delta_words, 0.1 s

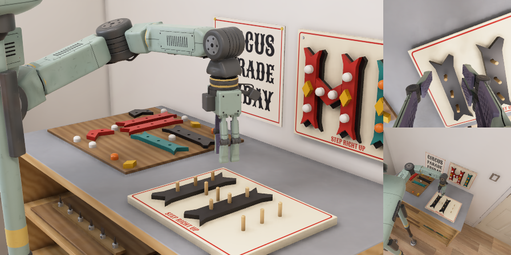R 69 457 1284, 0 100 0, 30 0 -95, 53. Base. Camera 556, 0 30 95, 100 1 0

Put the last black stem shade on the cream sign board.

R left 10 away 48 cw 10 B500500500
